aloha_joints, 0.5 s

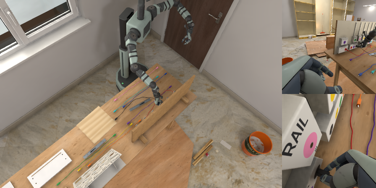R joints 61 55 112 50 52 15 33, 597 -503 56, 74 30 -60, -31 -64 -70, 0, tips 11 32 104, 13 51 105, 6 38 53, -9 36 47. L joints 100 63 62 93 18 -42 -50, 489 191 223, -39 -68 -62, -87 50 0, 14, tips 13 -20 105, 13 -58 106, 5 -36 63, -8 -34 55. Torso joints 791. Base. Camera 767 -1427 1892, -20 44 -88, 88 48 5
[1.741, 1.102, 1.086, 1.619, 0.312, -0.727, -0.865, 0.18, 0.013, -0.020, 0.105, 0.013, -0.058, 0.106, 0.005, -0.036, 0.063, -0.008, -0.034, 0.055, 1.071, 0.953, 1.955, 0.874, 0.910, 0.262, 0.568, 0.00, 0.011, 0.032, 0.104, 0.013, 0.051, 0.105, 0.006, 0.038, 0.053, -0.009, 0.036, 0.047, 0.791, 0.000, 0.000, 0.000]

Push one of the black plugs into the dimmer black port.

[1.739, 1.099, 1.086, 1.614, 0.310, -0.730, -0.865, 0.18, 0.013, -0.020, 0.105, 0.013, -0.058, 0.106, 0.005, -0.036, 0.062, -0.008, -0.033, 0.056, 1.075, 0.942, 1.954, 0.859, 0.894, 0.255, 0.560, 0.00, 0.015, 0.054, 0.094, 0.018, 0.026, 0.095, 0.006, 0.038, 0.052, -0.009, 0.036, 0.047, 0.791, 0.000, 0.000, 0.001]
